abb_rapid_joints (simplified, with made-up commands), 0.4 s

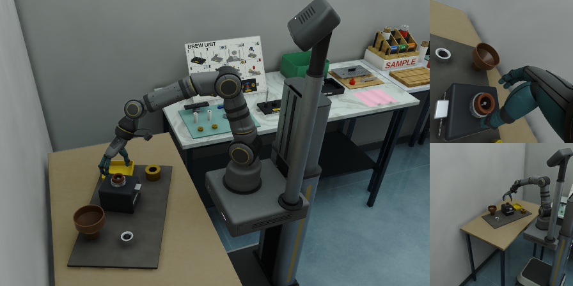R joints 44 10 28 105 28 40 -56, 507 -64 175, -1 0 -100, 93 37 -1, 69, tips 13 -2 105, 21 80 105, 5 80 105. Torso joints 509. Base. Camera 590 1037 1063, -30 -75 -59, -94 35 3
MoveAbsJ [43.6,10.2,27.9,104.6,27.8,40.3,-56.4], v10, fine, tool0;
g_MoveTo 69.1;
Set_thumb [12.7,-1.7,104.5];
Set_index [20.5,79.7,105.1];
Set_middle [5.1,80.3,105.2];
Set_torso [508.6];
Set_base [0.0,0.0,0.0];

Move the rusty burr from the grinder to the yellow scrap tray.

MoveAbsJ [43.7,10.5,27.9,105.2,28.4,39.3,-56.8], v10, fine, tool0;
g_MoveTo 69.4;
Set_thumb [12.7,-2.4,104.5];
Set_index [20.5,79.9,105.1];
Set_middle [5.0,80.2,105.2];
Set_base [0.1,0.0,0.0];
